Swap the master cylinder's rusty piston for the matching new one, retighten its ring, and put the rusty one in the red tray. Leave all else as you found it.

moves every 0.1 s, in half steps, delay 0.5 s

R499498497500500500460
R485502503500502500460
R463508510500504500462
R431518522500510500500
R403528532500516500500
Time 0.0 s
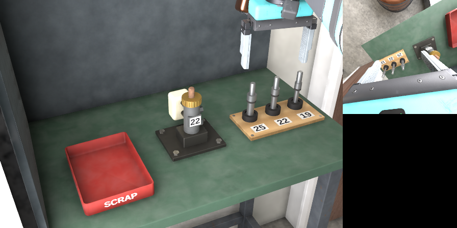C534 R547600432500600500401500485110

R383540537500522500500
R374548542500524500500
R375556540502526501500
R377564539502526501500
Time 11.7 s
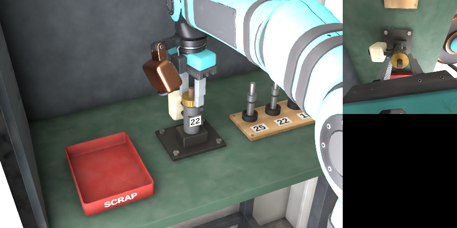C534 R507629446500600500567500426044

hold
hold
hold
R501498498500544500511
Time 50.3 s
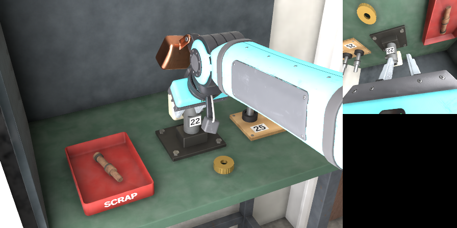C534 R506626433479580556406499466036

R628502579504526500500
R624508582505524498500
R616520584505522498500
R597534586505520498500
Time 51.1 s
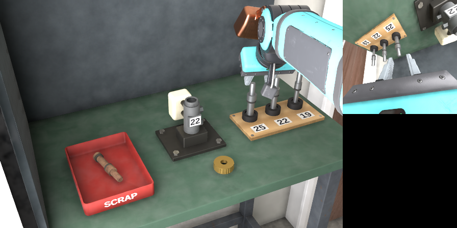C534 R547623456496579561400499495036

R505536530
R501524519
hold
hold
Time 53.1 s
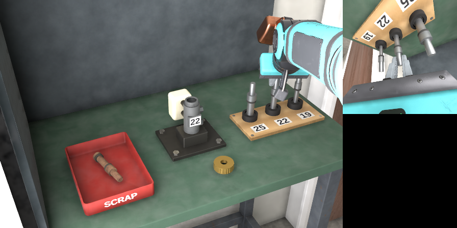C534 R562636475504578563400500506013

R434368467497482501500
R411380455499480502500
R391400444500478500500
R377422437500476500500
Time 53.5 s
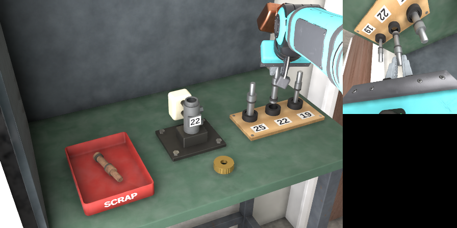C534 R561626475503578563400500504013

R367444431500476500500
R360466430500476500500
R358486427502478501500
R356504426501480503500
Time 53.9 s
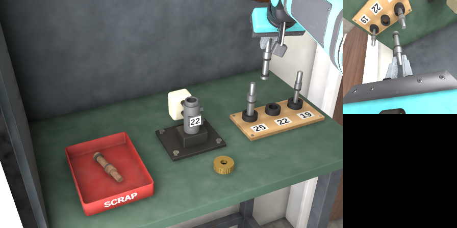C534 R550606470497578562400500495013

R369524430501482503500
R391540444501484503500
R426548461
R458542477
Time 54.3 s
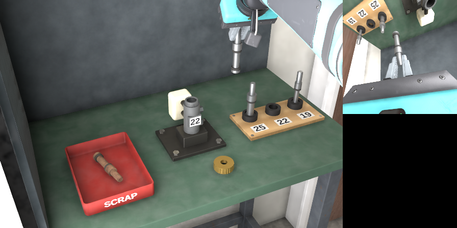C534 R530597460490578561402501482013

R482530488
R496516495500498500500
R499506497
hold
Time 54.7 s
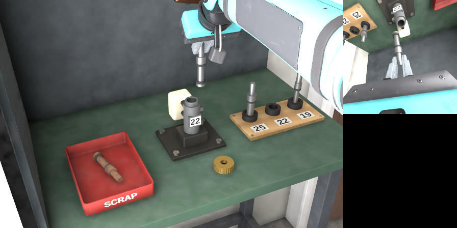C534 R508601449483578561404500472013

hold
hold
R501502498
R501506498502500501500
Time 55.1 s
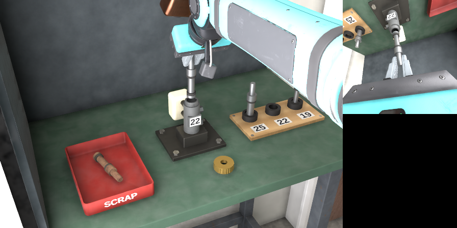C534 R506605448482578560404500471013

R501514498
R501522498
R501534498
R501546498
R501556498
R501562498
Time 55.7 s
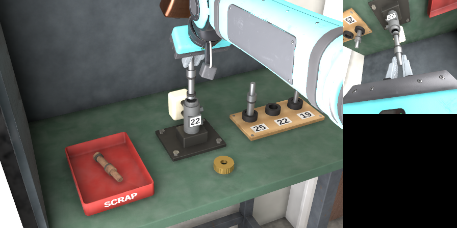C534 R506606448482577561404500471013

R501562498
R501560498
R501548498
R501536498
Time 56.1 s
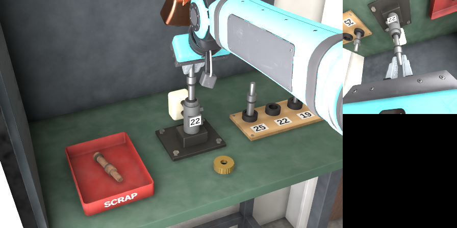C534 R506611448482577561404500471013

R501520498
hold
hold
hold
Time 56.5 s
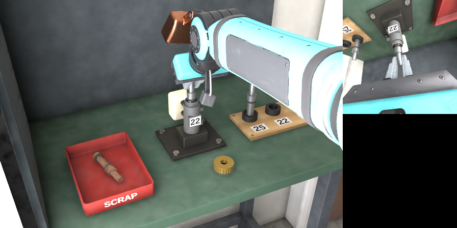C534 R506621448481577561404500471013

R499500497500500500519
hold
hold
R501498498
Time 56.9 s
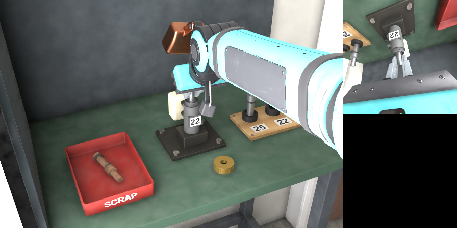C534 R506626448481577561404500471013

R504486488
R511464472
R516450452499482486500
R524450438497452460500
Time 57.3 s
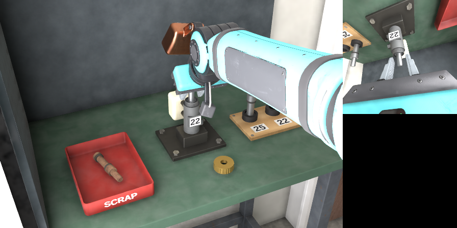C534 R506626448481577561404500471032

R529472436494422438500
R534498441491402427500
R534522448489392426500
R533536454488386428500
R531544460487382434534
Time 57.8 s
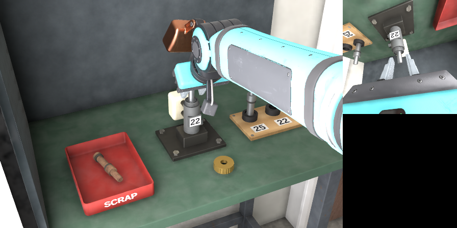C534 R507623445481577561405501469032

R528548465485380438500
R527550471484378444500
R526552473483378448500
R525554475480376453500
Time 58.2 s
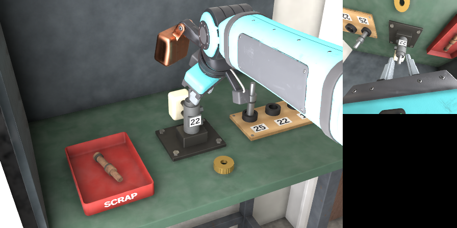C534 R512621435485585550435529430032

R522554476479374459500
R524556476476372464500
R523560478475370471500
R523562478475376475500
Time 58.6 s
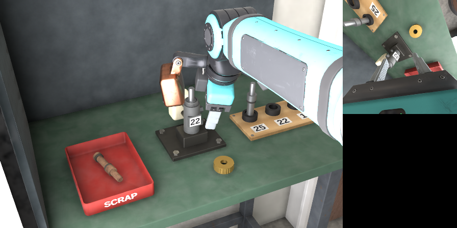C534 R516628430489593535503535406066

R519562481475386482500
R515552485480412487500
R509532491488446493500
hold
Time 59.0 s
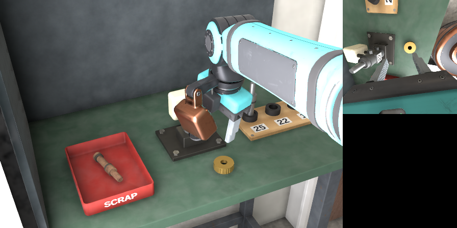C534 R520637426494598518569517430066

hold
hold
hold
R499518497
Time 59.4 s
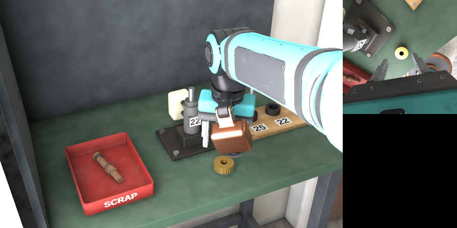C534 R523647423499600503599502485066

R499540497
R501556498
R501558498
R501542498
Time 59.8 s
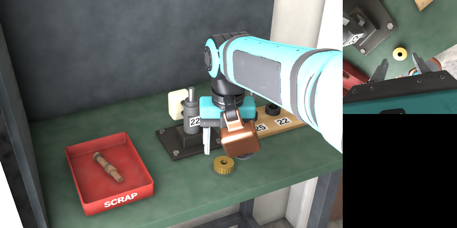C534 R524649422500600500600500496066

hold
hold
R501500498500500500460
R501498498500500500460
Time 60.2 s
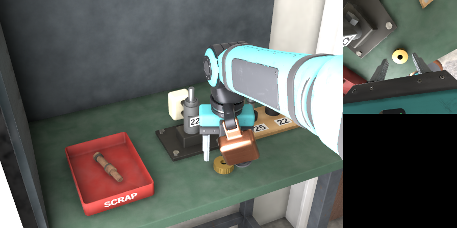C534 R524655422500600500600500496066

R501498498500500500460
R501498498500500500490
R501498498500500500490
R501498498500500500490
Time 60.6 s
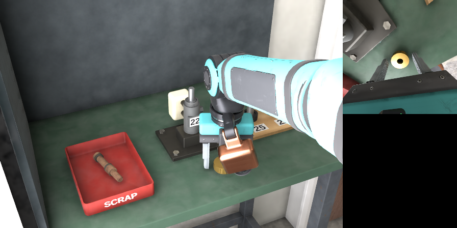C534 R524659422500600500600500496065

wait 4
R501486498
R500470500
R497438501
R494410506500498500500
R489386512500494500500
R483376523500492500500
R475374534500492500500
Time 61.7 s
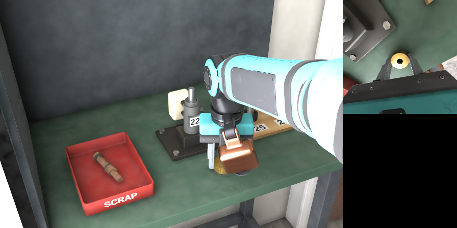C534 R524659422500600500600500496045

R467378546500492500500
R458386557500492500500
R449398566500492500500
R442416575502492501500
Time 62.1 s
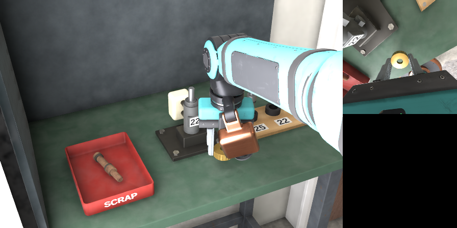C534 R523647423500600500600500497045

R440438579
R450472569502496501500
R462502550500496500500
R479522527
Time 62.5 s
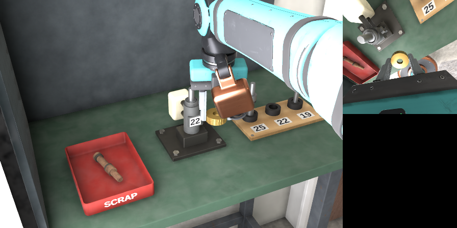C534 R518628430500600500600500501045

R492528511
R499526502
R501520498
R501512498
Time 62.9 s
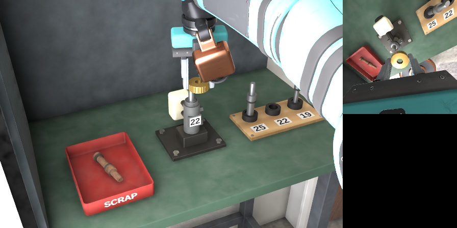C534 R509617442500600500600500505045

hold
hold
R501498498
hold
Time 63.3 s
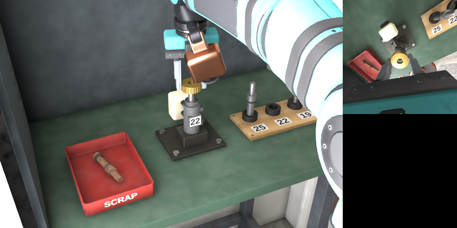C534 R506622446500600500600500506045

hold
hold
hold
hold
hold
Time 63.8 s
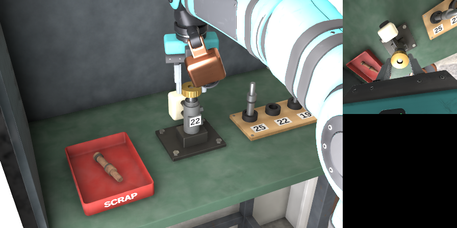C534 R506623446500600500600500506045

R502514496
R502528496
R502534496
R503526499502508501500
R501514498500546500500
R501506498500590500500
R501504498500624500500
R501504498500640500500
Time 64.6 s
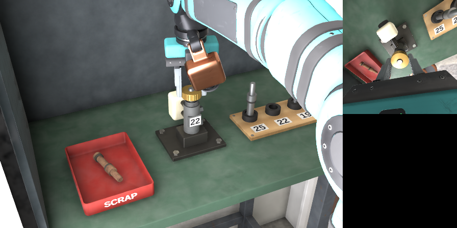C534 R507626446500600500600500506045

R501504498500644500500
R501504498500646500500
R501504498500648500500
R501504498500648500500
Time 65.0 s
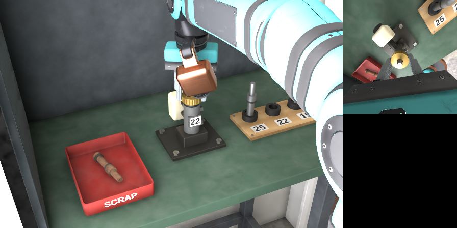C534 R507628446500600500598500478045

R501504498500648500500
R502504496500648500500
R502504496500648500500
R502504496500648500500
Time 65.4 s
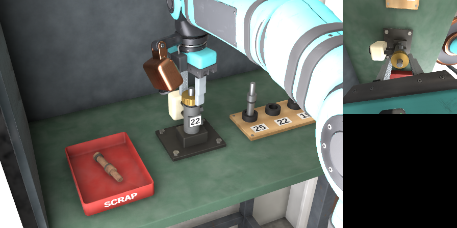C534 R507628446500600500553500415045

R502504496500648500500
R502504496500648500500
R502504496500646500500
R502504496500646500500
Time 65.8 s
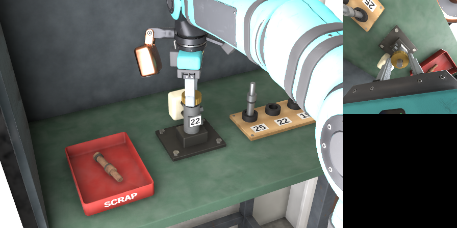C534 R507628446500600500465500406045

R502504496500646500500
R502504496500648500500
R502504496500648500500
R502504496500648500500
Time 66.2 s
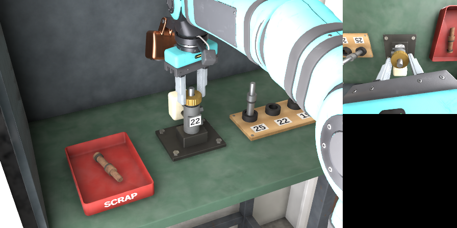C534 R507628446500600500412500452045

R501504498500648500500
R501504498500648500500
R501504498500648500500
R501504498500648500500
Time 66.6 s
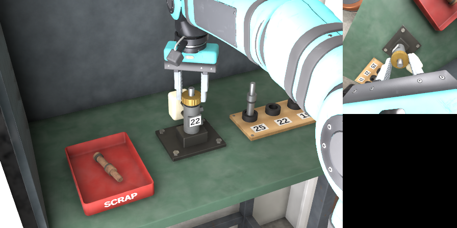C534 R507628446500600500408500540045

R501504498500648500500
R501504498500648500500
R501504498500648500500
R501504498500646500500
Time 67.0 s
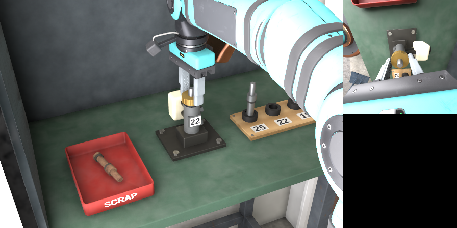C534 R507628446500600500457500590045

R501504498500626500500
R501502498500584500500
hold
hold
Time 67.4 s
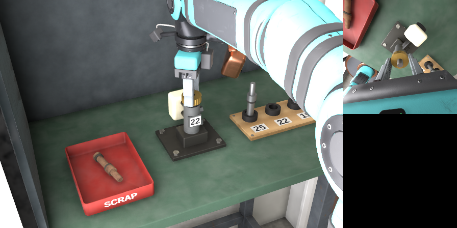C534 R507629446500600500536500593045

hold
R501502498500502500500
hold
hold
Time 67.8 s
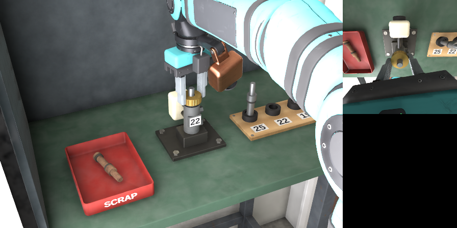C534 R507629446500600500584500554045

R501502498500456500511
R501504498500410500500
R501502498500372500500
R502498496500358500500
R502496496500354500500
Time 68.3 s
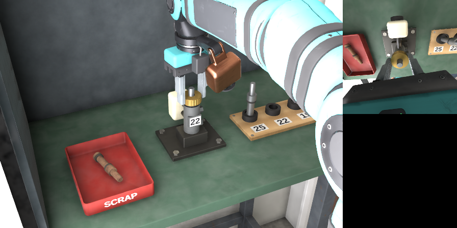C534 R507629446500600500586500550045

R501496498502354501500
R501498498502354501500
R501498498502354501500
R501496498500354500500
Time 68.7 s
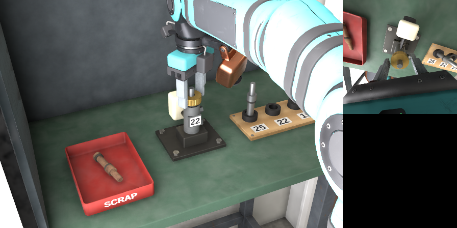C534 R507629446500600500554500584056

R501496498500354500500
R501496498500354500500
R501498498502354501500
R501498498502354501500
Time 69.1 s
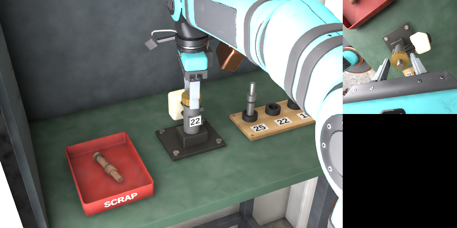C534 R507629446500600500467500594056

R501496498502354501500
R501496498500354500500
R501496498500354500500
R501498498500354500500
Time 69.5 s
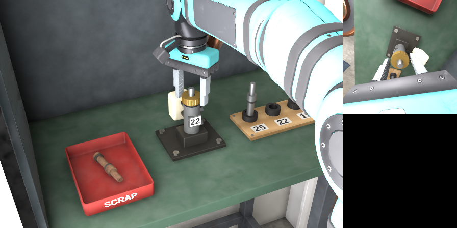C534 R507629446500600499413500550056

R501498498500354500500
R501498498500354500500
R501496498500354500500
R501496498499354502500
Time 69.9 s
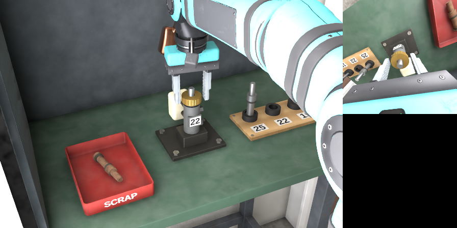C534 R507629446500600500404500471056

R501496498499354502500
R501496498500354500500
R501498498500354500500
R501498498500354500500
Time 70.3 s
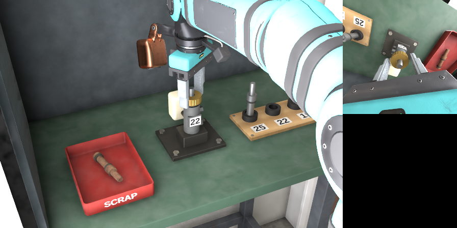C534 R507629446500600500455501411056

R501498498498354499500
R501498498500354500500
R501496498501354498500
R501496498500374500460
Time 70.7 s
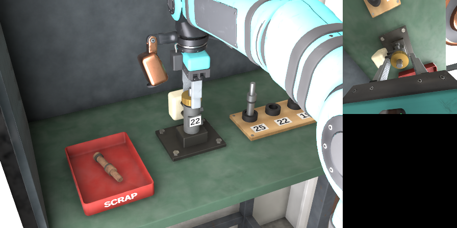C534 R507629446500600500534500406056

R501496498500416500460
R501498498500458500460
R501498498500486500490
R501498498500518500490
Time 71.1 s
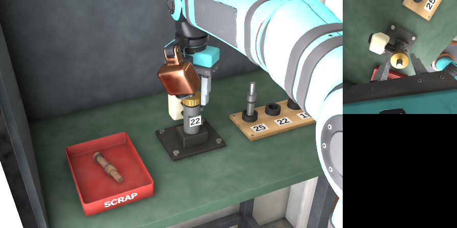C534 R507629446500600500592500460056

R501498498500562500490
R501498498500606500500
R501498498500632500500
R501498498500642500500
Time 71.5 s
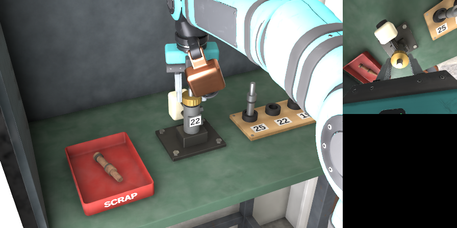C534 R507629446500600500600500506044

R501498498500644500500
R501498498500646500500
R501498498500646500500
R503498499500646500500
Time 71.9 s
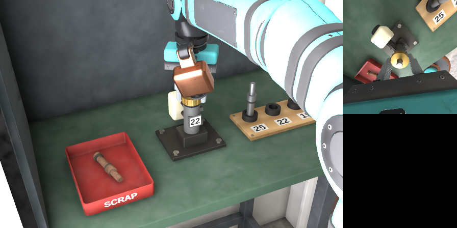C534 R507629446500600500596500471044

R504498497500646500500
R504498497500646500500
R502498496500648500500
R502498496500648500500
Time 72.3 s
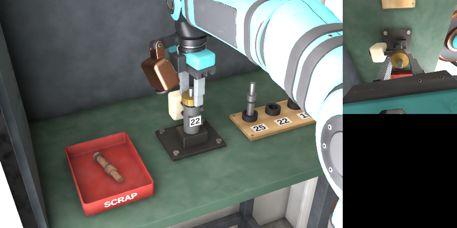C534 R506629446500600500537500407044

R502498496500646500500
R502498496500646500500
R502498496500646500500
R502498496500646500500
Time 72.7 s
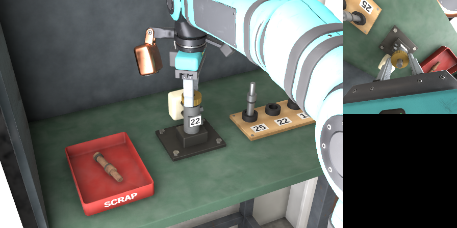C534 R506629446500600500467500406044

R502498496500646500500
R502498496500646500500
R502498496500646500500
R502498496500646500500
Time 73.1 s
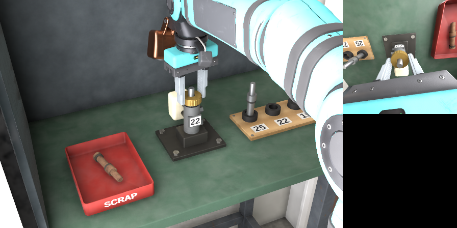C534 R507629446500600500409500459044

R500498496500646500500
R500498496500646500500
R500498496500648500500
R499498497500648500500
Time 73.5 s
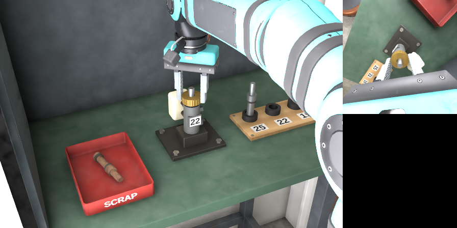C534 R507629446500600500412500548044

R499498497500646500500
R499498497500646500500
R499498497500646500500
R501498498500644500500
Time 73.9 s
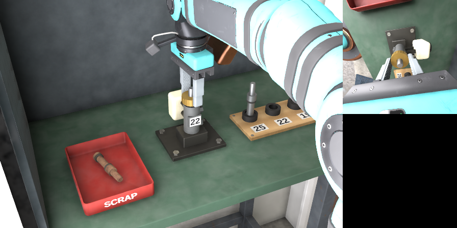C534 R507629446500600500464500593044

R501498498500610500500
R501498498500566500500
hold
hold
